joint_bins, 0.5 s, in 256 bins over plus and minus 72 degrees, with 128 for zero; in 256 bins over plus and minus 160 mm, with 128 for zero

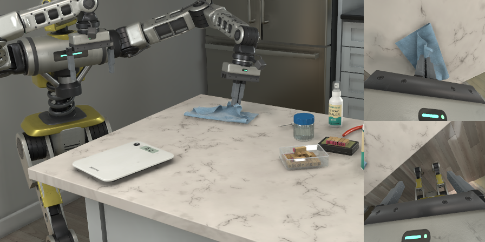R joints 116 18 -81 100 -62 101 -93, 341 -14 1093, 0 0 -100, 0 -100 0, 110. L joints -56 126 45 71 128 -77 -4, 510 382 961, 5 -24 -97, -15 -96 24, 2. Torso joints 354. Camera 2022 -611 1523, -84 44 -32, 48 87 -5

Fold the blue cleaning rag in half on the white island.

128 128 128 128 128 128 128 255 126 120 129 120 140 131 142 9 128
